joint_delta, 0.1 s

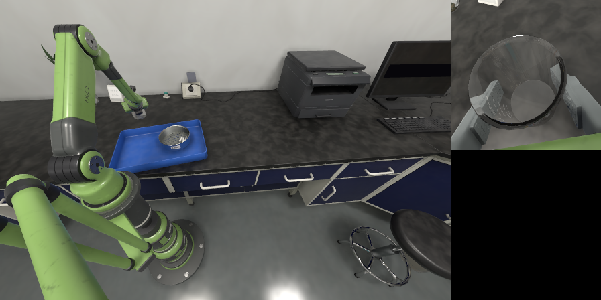R joints -45 46 111 -35 -39 -147, 323 455 906, 21 76 -62, 96 -28 -3, 71. Camera 61 -429 1386, 52 43 -73, 64 -77 0

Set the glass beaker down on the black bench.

R493550482562463447490
